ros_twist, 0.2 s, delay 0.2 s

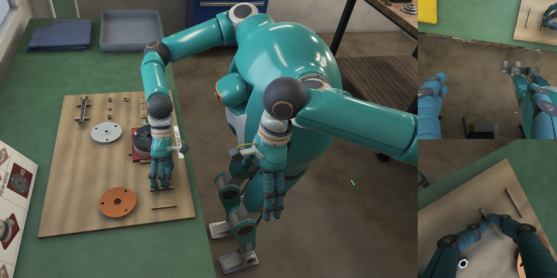R 399 167 31, 4 46 -89, 57 72 40, 10, tips 0 -7 145, 12 9 147, -12 31 147. L 233 399 265, 1 0 -100, 0 -100 0, 126, tips 0 75 145, 12 -74 147, -12 -74 147. Base. Camera 498 779 822, -25 -67 -69, -96 28 7

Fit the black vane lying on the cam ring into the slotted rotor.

right_twist: {linear: {x: -0.001, y: -0.009, z: 0.000}, angular: {x: 0.00, y: 0.00, z: 0.00}}
right_gripper: {position: 0.009}
right_thumb: {thumb_x: 0.000, thumb_y: 0.000, thumb_z: 0.000}
right_index: {index_x: 0.000, index_y: -0.009, index_z: -0.005}
right_middle: {middle_x: 0.000, middle_y: 0.000, middle_z: 0.000}
left_twist: {linear: {x: 0.000, y: 0.000, z: 0.000}, angular: {x: 0.00, y: 0.00, z: 0.00}}
left_gripper: {position: 0.126}
left_thumb: {thumb_x: 0.000, thumb_y: 0.000, thumb_z: 0.000}
left_index: {index_x: 0.000, index_y: 0.000, index_z: 0.000}
left_middle: {middle_x: 0.000, middle_y: 0.000, middle_z: 0.000}
cmd_vel: {linear: {x: 0.000, y: 0.000}, angular: {z: 0.00}}
